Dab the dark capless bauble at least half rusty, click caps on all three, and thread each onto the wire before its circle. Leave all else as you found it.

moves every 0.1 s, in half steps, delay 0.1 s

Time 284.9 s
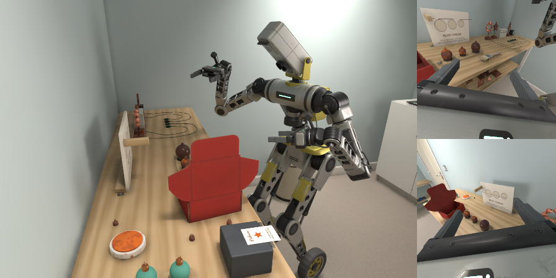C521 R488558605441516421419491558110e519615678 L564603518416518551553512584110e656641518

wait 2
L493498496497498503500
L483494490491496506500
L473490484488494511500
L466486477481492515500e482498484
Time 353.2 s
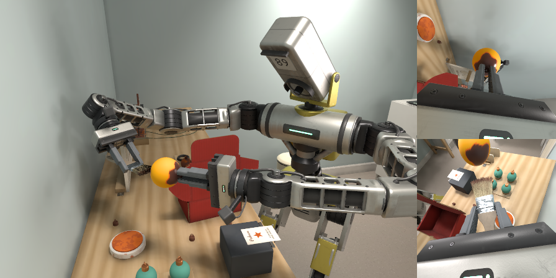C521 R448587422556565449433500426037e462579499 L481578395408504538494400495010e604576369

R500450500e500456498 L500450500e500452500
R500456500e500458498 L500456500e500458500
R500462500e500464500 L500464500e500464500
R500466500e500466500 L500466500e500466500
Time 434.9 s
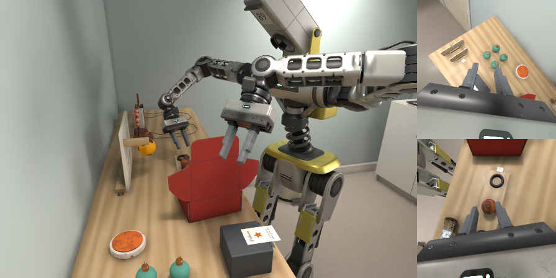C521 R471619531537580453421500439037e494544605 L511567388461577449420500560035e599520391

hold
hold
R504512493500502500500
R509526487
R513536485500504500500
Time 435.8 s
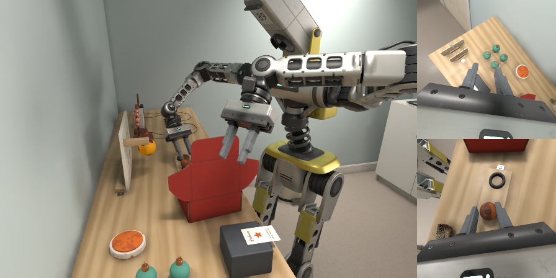C521 R473628527536580452420500440037e493549604 L511567388461577449420500560035e599520391

hold
hold
R498500500500500500463
hold
hold
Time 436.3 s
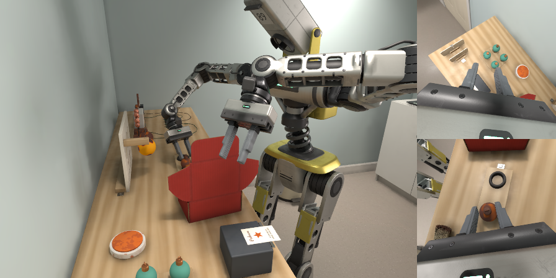C521 R474629527536580452420500440022e492551603 L511567388461577449420500560035e599520391

hold
hold
hold
R500482500
R499462504500502500500
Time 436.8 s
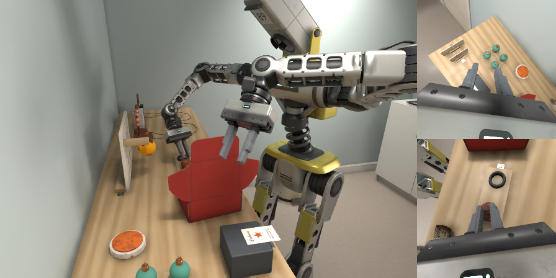C521 R474629527536580452420500440016e492551603 L511567388461577449420500560035e599520391

R485448524500506500500
R470444546500510500500
R454450567500514500500e524444513
R445460581500518500500e526454512
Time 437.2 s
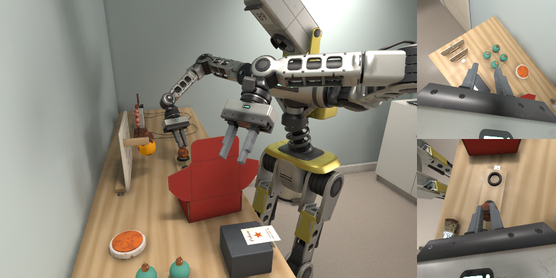C521 R468617536532580449416500446016e497538606 L511567388461577449420500560035e599520391

R441464586500520500500
R441464588500520500500
R443464588500520498500
R441466588500520500500
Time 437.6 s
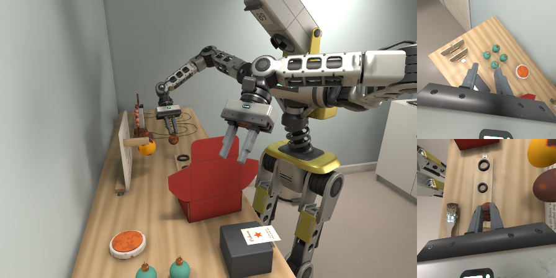C521 R456610553525580445409500458016e500532608 L511567388461577449420500560035e599520391

R436466583500518500500
R430468576500518500500
R413474558500514500500
R402478538502512501500
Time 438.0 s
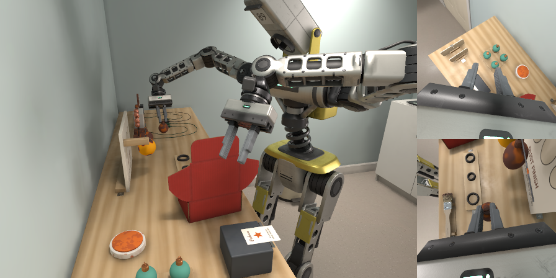C521 R439601571517579442404499472016e498536607 L511566388461577449420500560035e599520391

R406488512502510500500
R419492489500510500500
R455498468
R488498460
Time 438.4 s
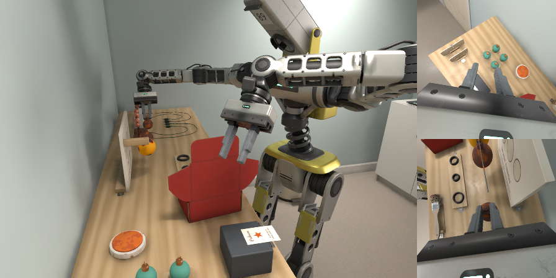C521 R423599571513579440402500478016e489553600 L511567388461577449420500560035e599520391

R502498475
R502500491
hold
hold
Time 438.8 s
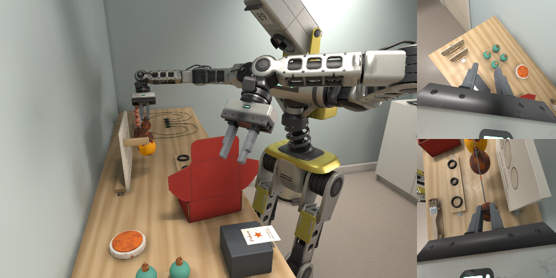C521 R423599567513580441402500478016e488554599 L511567388461577449420500560035e599520391

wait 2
R501500496
R502500491
R502500489
R502500489500502500500
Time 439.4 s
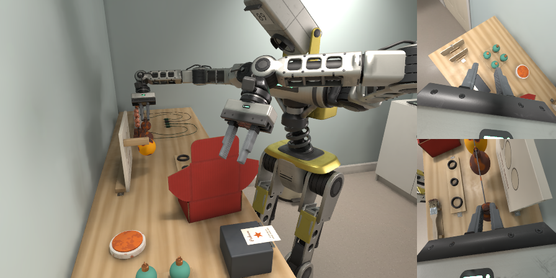C521 R424599566513580441402500478016e489554600 L511567388461577449420500560035e599520391

R502500489
R502500491
R502500491
R502500489
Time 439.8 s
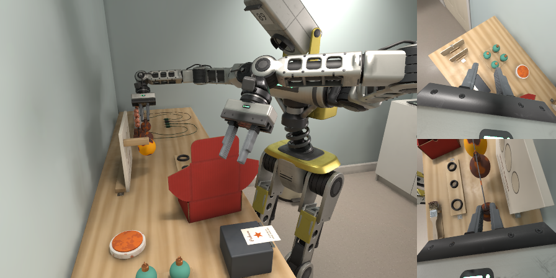C521 R424599564512580441402500479016e489553600 L511567388461577449420500560035e599520391

R502500489
R502500489
hold
hold
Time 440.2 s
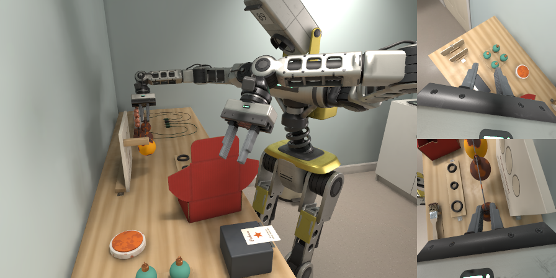C521 R424599562512580441402500479016e489553600 L511567388461577449420500560035e599520391

hold
R504500483
R508500465
R512500454
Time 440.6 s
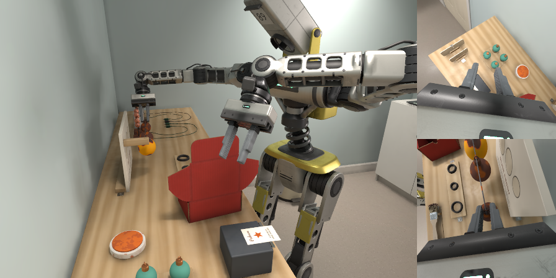C521 R424599560512580441402500479016e489553601 L511567388461577449420500560035e599520391

R511500452
R508500465
R504502481500500500518
R502502491
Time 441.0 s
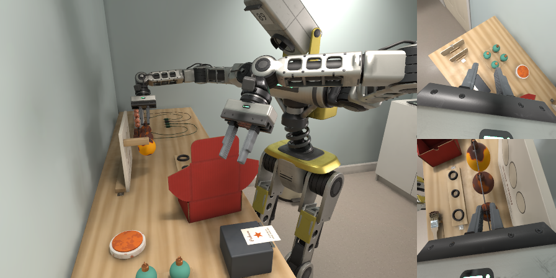C521 R427599551512580441402500479016e490552601 L511567388461577449420500560035e599520391

hold
hold
hold
hold
R499482502
